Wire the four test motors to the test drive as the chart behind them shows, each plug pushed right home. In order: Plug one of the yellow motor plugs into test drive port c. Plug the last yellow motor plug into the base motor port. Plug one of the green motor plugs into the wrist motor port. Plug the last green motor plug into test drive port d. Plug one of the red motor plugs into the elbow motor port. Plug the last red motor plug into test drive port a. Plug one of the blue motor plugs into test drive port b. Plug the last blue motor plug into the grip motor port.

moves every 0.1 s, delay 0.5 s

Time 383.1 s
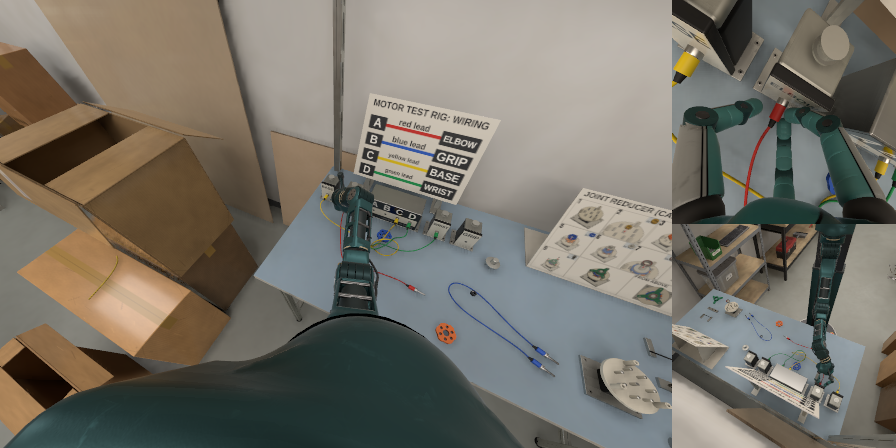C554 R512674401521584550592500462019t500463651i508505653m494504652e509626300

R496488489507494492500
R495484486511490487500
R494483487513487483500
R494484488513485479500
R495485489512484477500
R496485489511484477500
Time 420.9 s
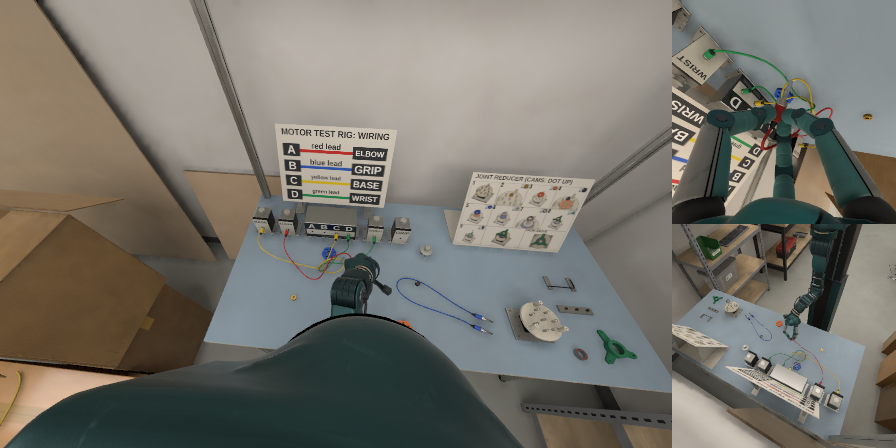C554 R510667329481583552411508455004t500480650i505503654m495503654e502647231

R504512487486482478500
R504513486485482477500
R504514487484482477500
R504515488484482477500
R505516489483482478500
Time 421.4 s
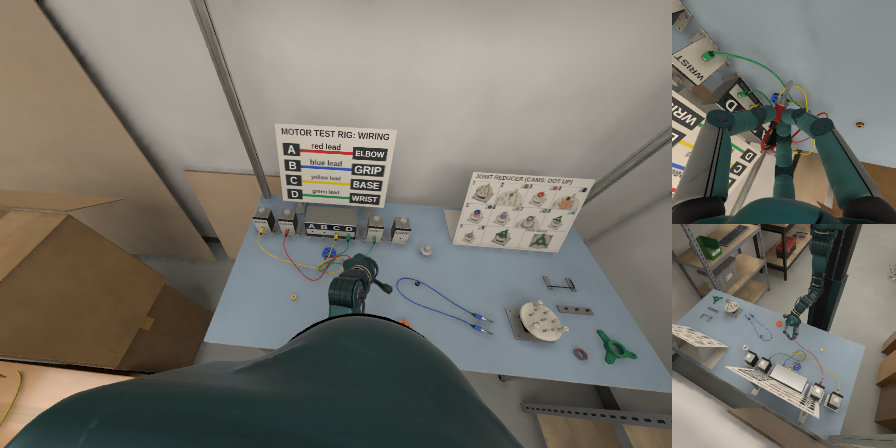C554 R511669328486587547415514449004t500480650i505503654m495503654e502647231

R505517489483482479500
R505518490482482480500
R506518492481483480500
R506518494482484481500
R505519495483486483500
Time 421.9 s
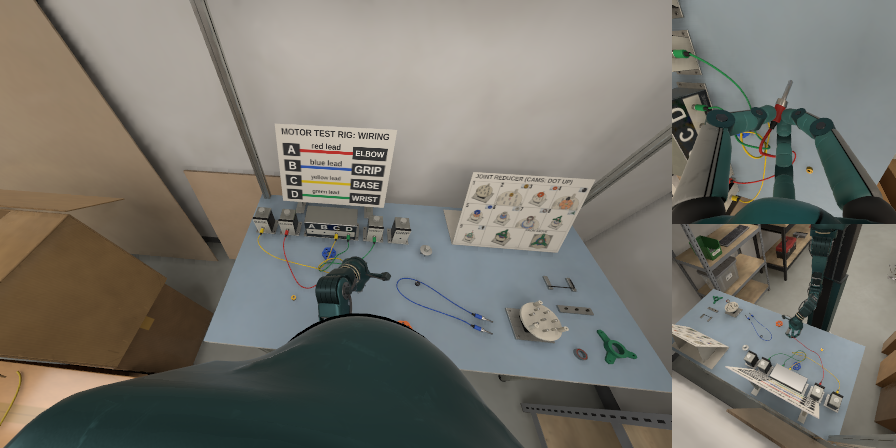C554 R514676320514597521446525420004t500480650i505503654m495503654e504647232

R506521496487491488500
R507521498491495493500
R505519500496498497500
R502516500
R500513500
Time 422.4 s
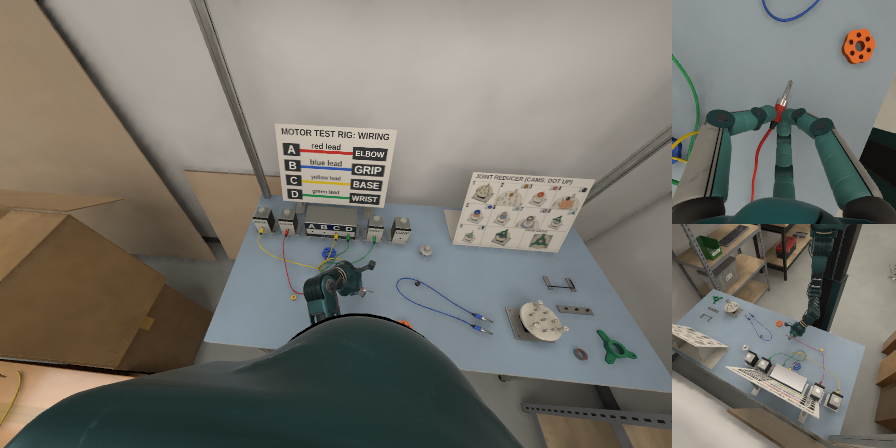C554 R518685315546589499481509402004t500480650i505503654m495503654e505648235

R500511499
R500508500
R500506500
hold
R500501500
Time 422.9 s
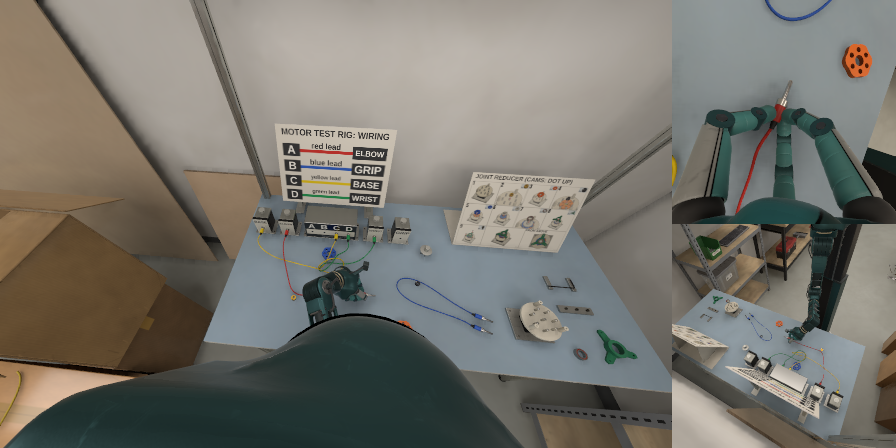C554 R520695314554584493488500401004t500480650i505503654m495503654e504648237

hold
hold
Rt500487500i497498496m505497495
Rt500488498i502501498m497502499
Rt500489497
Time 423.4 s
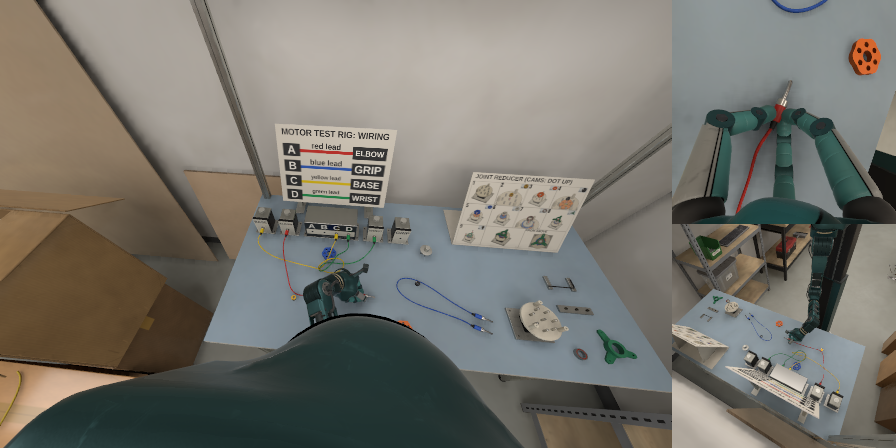C554 R520698315554584493488500401004t500480650i505503654m495503654e504648237

Rt500489500i498499498m500500498
Rt500496502
Rt500499503
Rt500502503
Rt500502502
Rt500504502
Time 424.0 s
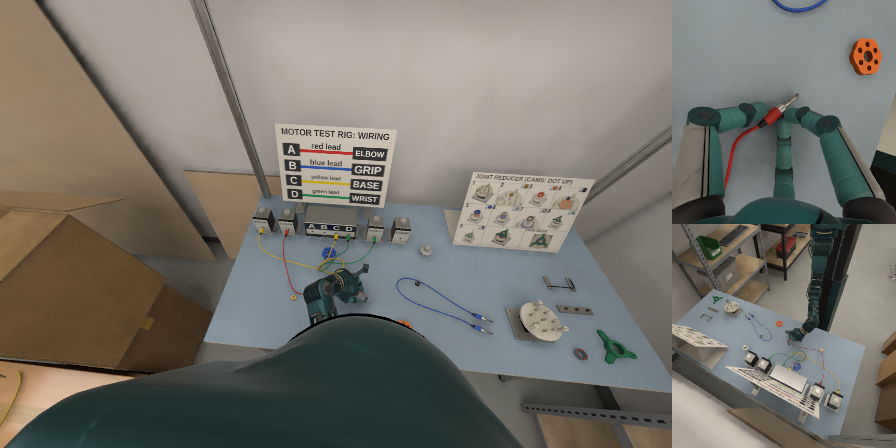C554 R520698314554584493488500401015t500469647i508505653m494504653e504648237

Rt500504501
Rt500501500
Rt500499499
R500499500t500498499
R500491500
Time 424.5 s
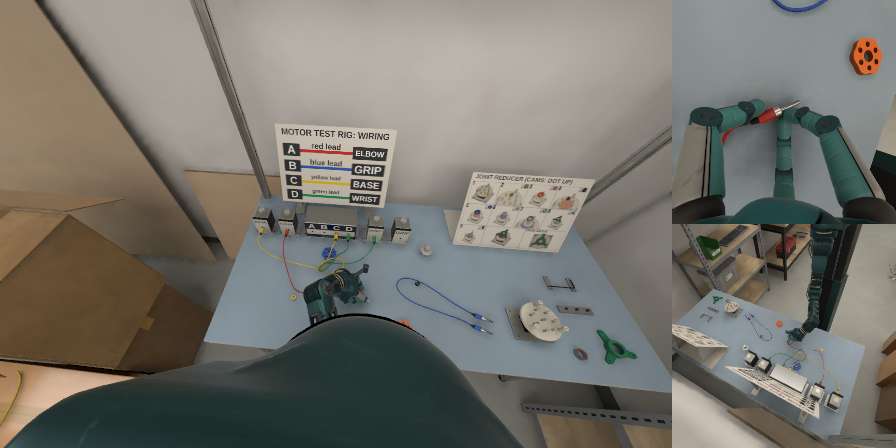C554 R520698314554584493488500401017t500466652i507504653m493504652e504648237

R500481500500501500500t500499500
R500473500500506500500t500499501
R500471501500512500500t500499501
R500471502500515500500t500499501
R500473502499516500500
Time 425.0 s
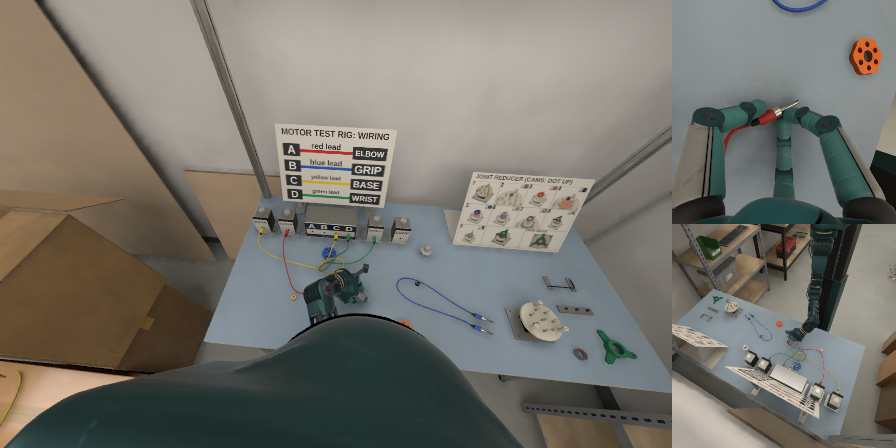C554 R520698314554584493488500401016t500467652i507504653m493504652e504648237

R500476501499514499500
R500479500500511499500
R500487500500506500500
hold
hold
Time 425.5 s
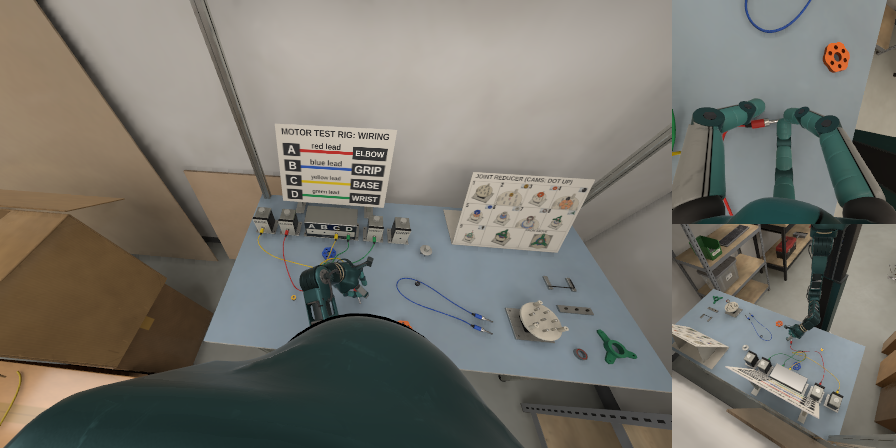C554 R520684315552584485472500404017t500466653i507504653m493504652e503648243

hold
R500498500
R500492500e500492501
R500485500e500484500
R500478500e500478501
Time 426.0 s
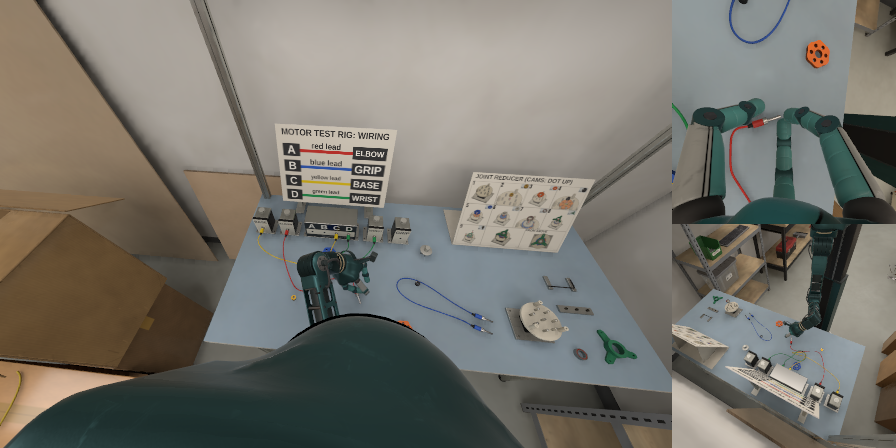C554 R520677314550584478459500409017t500465653i507504653m493504652e501648250

R500473500e500478502
R500474500e500478502
R500477500e500478501
R500479500e500478500
R500479500e500478500
R500479500e500478500
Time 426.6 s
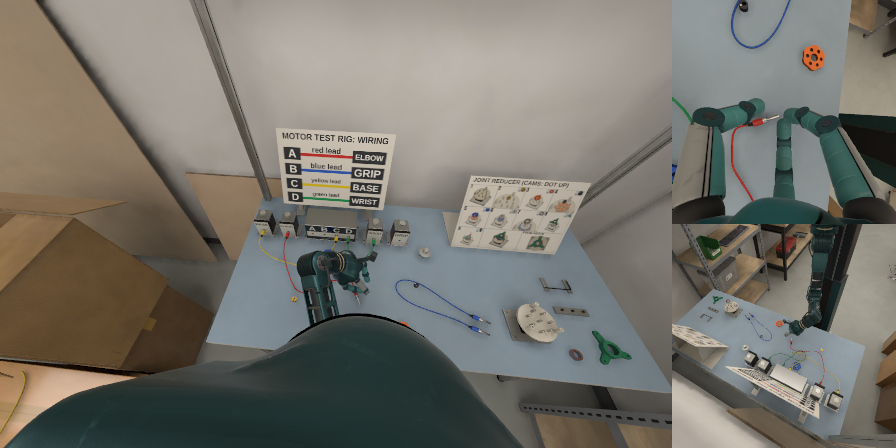C554 R520676314550584478459500409017t500465653i507504653m493504652e501648250

R500480500e500478500
R500484500e500478499
R500491500e500485498
hold
hold
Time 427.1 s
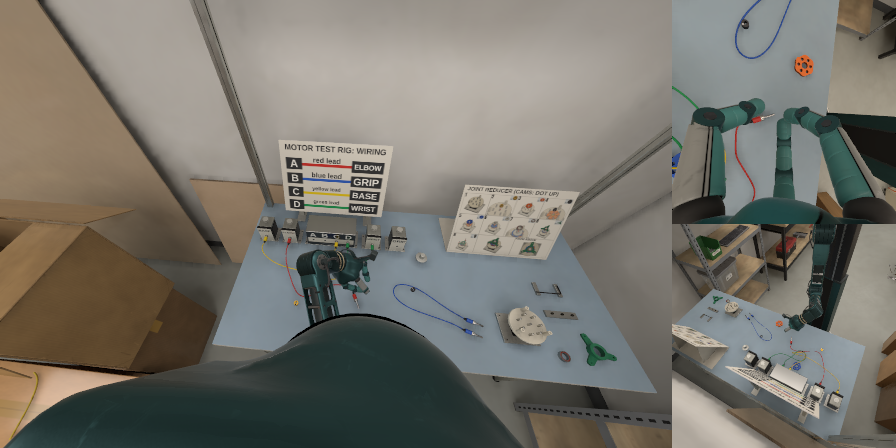C554 R520675314550584478459500409017t500465653i507504653m493504652e501648251

R498511504500504500500
R495521509500510501500
R493527512501516502500
R493526512502521503500
R493526512503525504500
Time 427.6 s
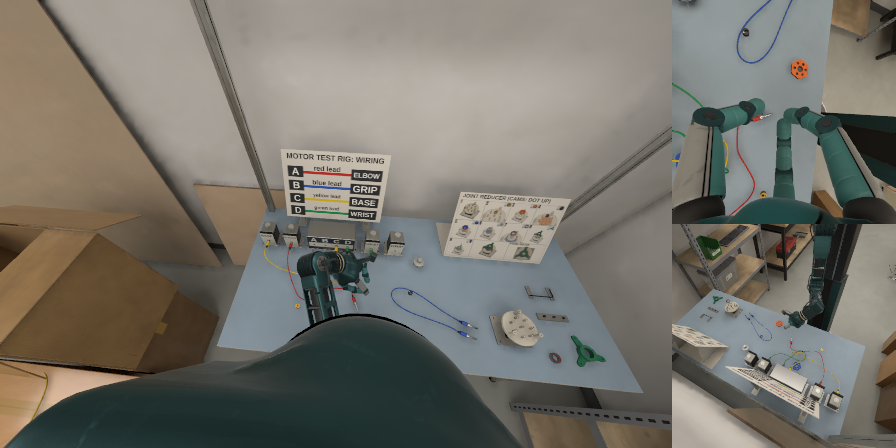C554 R520677315550584478459500409017t500465653i507504653m493504652e501648250

R493526512503527504500
R494526511504528504500
R494526510504527503500
R494526511504525503500
R493525511503522502500
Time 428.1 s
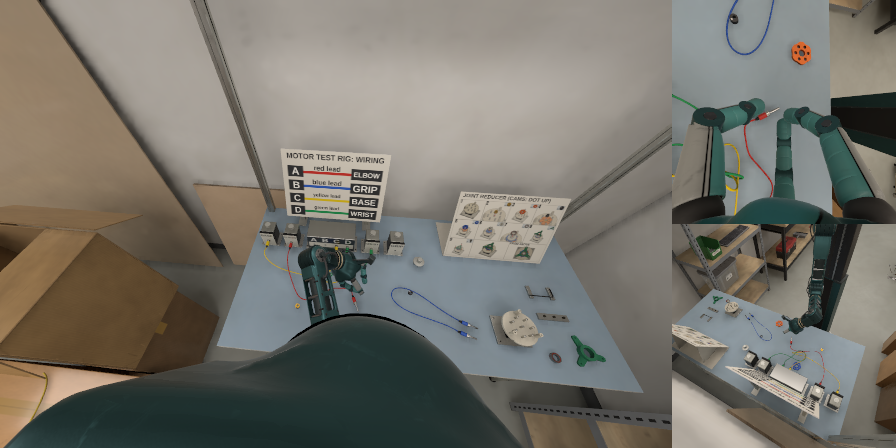C554 R518687318542585469441500419017t500465653i507504653m493504652e499647258

R493525511503515501500
R493523509502508501500
R496515505501504501500
hold
R500500501501500500500
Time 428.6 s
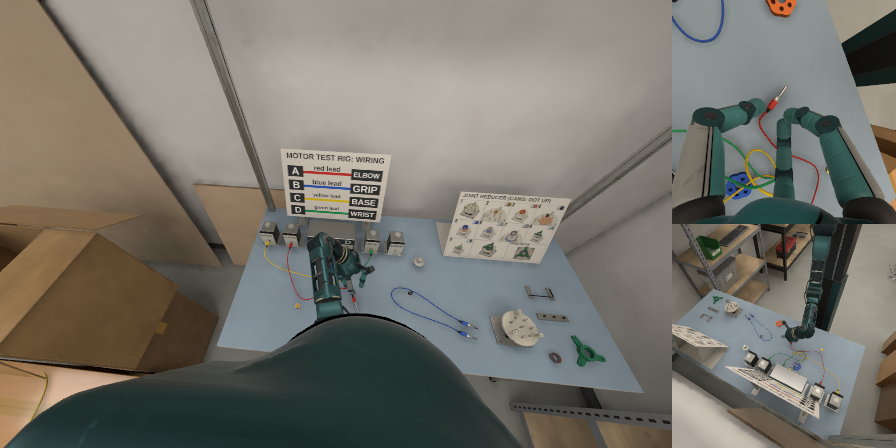C554 R513701324519589459410499456017t500465653i507504653m493504652e497642275

hold
R500501499
R502508494
R503516490
R504521488500499500500
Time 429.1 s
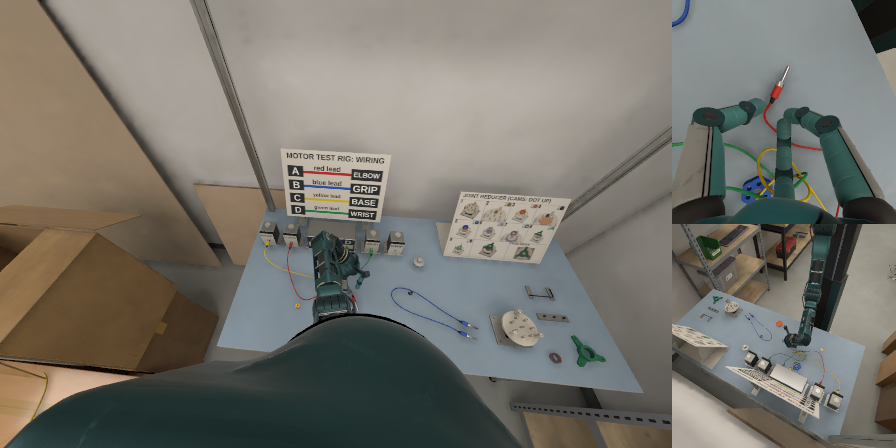C554 R511710327511590459404498471017t500465653i507504653m493504652e497637284

R503521490
R502518492
R501514495501500500500
R501511497
R501510498
